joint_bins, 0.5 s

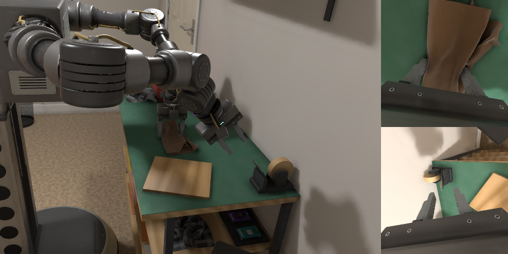R joints 113 72 -118 115 -47 -18 29, 571 -435 189, 64 10 -76, -76 -11 -65, 40. L joints 91 -8 -114 80 -67 4 87, 490 -35 16, 1 0 -100, 100 -3 1, 74. Torso joints 674. Base. Camera 212 -1134 608, 28 85 -44, 96 -27 8

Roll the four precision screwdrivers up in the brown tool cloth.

128 128 128 128 128 128 128 92 129 129 129 127 127 131 127 223 128 128 128 128
